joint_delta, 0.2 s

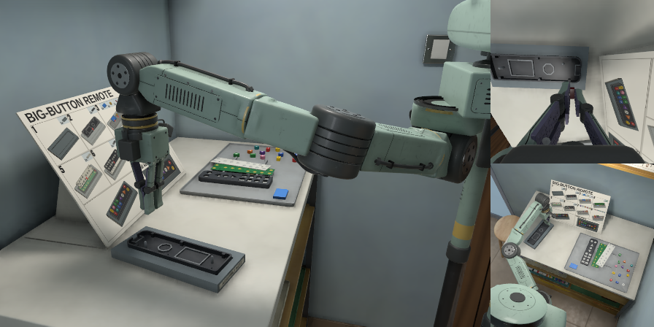R joints -58 104 82 71 -101 -103 -93, 786 218 91, -2 -1 -100, 98 -20 -1, 7. Torso joints 597. Camera 444 846 419, 22 -92 -34, -97 -23 0

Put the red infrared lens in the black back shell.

R514484521447522520560493
